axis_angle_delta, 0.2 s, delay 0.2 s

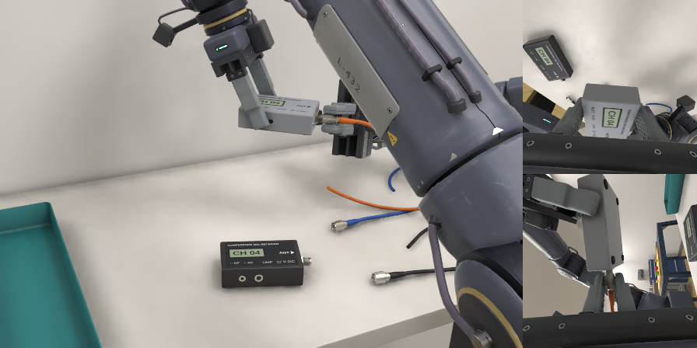R 527 100 962, -57 77 30, -24 19 -95, 14. L 581 175 967, -25 -33 -91, 79 -61 0, 65. Camera -168 535 1263, 82 -39 -43, -42 -91 2

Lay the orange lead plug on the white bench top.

right position: 0.0 0.2 0.1; rotation: -0.60 -0.80 0.00 8.6; gripper: 0.0
left position: 0.0 0.0 0.1; rotation: -0.80 0.59 -0.01 0.2; gripper: 5.5
